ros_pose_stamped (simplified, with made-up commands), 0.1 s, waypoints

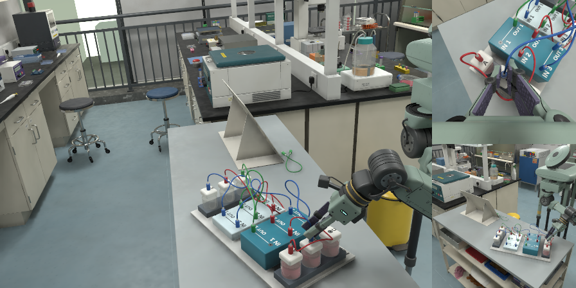R 704 287 131, 56 -31 -77, -50 -87 -1, 11. Base. Camera 1002 1070 750, -9 -91 -41, -99 14 -8
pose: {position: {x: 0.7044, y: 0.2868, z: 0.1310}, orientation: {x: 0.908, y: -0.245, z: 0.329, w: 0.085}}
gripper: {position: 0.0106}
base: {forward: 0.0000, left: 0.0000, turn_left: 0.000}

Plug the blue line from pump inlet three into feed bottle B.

pose: {position: {x: 0.7046, y: 0.2869, z: 0.1164}, orientation: {x: 0.910, y: -0.243, z: 0.323, w: 0.089}}
gripper: {position: 0.0054}
base: {forward: 0.0004, left: -0.0001, turn_left: 0.000}
